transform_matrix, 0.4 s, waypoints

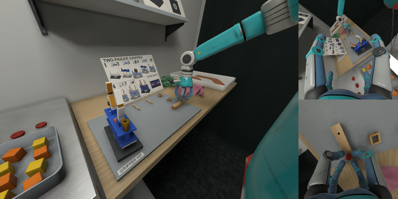R 402 -557 918, -1 1 -100, 37 -93 -1, 25, tips 0 -19 124, 20 0 123, 0 20 123, -19 0 123. L 419 93 1265, 1 -89 -46, -100 -1 0, 126, tips 0 73 123, 73 0 123, 0 -73 123, -73 0 123. Base. Head -42 28. Camera 144 -61 1183, 66 -59 -47, -67 -74 0
right matrix: 0.928 0.372 -0.005 0.402 0.372 -0.928 0.013 -0.557 0.000 -0.014 -1.000 0.918; gripper: 0.025; thumb: 0.000 -0.019 0.124; index: 0.020 0.000 0.123; middle: 0.000 0.020 0.123; ring: -0.019 0.000 0.123
left matrix: 0.002 -1.000 0.005 0.419 -0.458 -0.006 -0.889 0.093 0.889 0.000 -0.458 1.265; gripper: 0.126; thumb: 0.000 0.073 0.123; index: 0.073 0.000 0.123; middle: 0.000 -0.073 0.123; ring: -0.073 0.000 0.123
base: 0.000 0.000 0.000
head: -0.733 0.487

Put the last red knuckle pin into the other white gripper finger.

right matrix: 0.928 0.372 -0.005 0.402 0.372 -0.928 0.013 -0.557 0.000 -0.014 -1.000 0.910; middle: 0.000 0.019 0.123; ring: -0.020 0.000 0.123
left matrix: 0.002 -1.000 0.006 0.419 -0.459 -0.006 -0.889 0.093 0.889 -0.001 -0.459 1.266
head: -0.733 0.484
